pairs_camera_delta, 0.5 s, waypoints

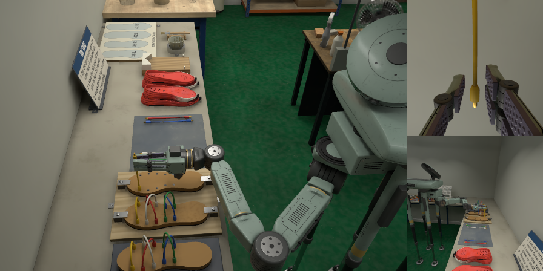R -210 84 1183, -100 4 -8, 9 63 -77, 26. Base. Camera 1027, 3 -75 -66

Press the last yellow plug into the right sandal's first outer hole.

position x=+0 y=+0 z=+0 grip=-26 | base forward=+0 left=+0 turn_left=+0.0
